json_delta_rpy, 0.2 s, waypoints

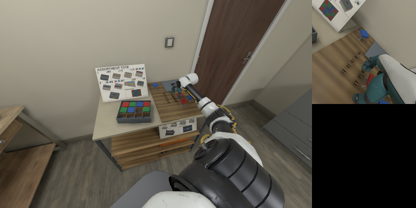R 475 -623 116, -1 -1 -100, 97 -26 -1, 66, tips 15 6 125, 24 87 126, 7 87 125, -10 40 66, -21 39 59. Base. Head -40 43. Camera 61 -59 661, 55 -46 -69, -64 -77 1

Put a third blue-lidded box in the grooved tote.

{"arm": {"position": {"x": -15.8, "y": -37.8, "z": 1.2}, "rotation": {"roll": 0.5, "pitch": -0.3, "yaw": 3.2}, "thumb": {"thumb_x": 0.0, "thumb_y": -0.3, "thumb_z": 0.0}, "index": {"index_x": 0.0, "index_y": 0.2, "index_z": 0.0}, "middle": {"middle_x": 0.0, "middle_y": 0.2, "middle_z": 0.0}, "ring": {"ring_x": -0.1, "ring_y": 0.0, "ring_z": -0.2}, "little": {"little_x": -0.3, "little_y": 0.3, "little_z": -0.3}}}
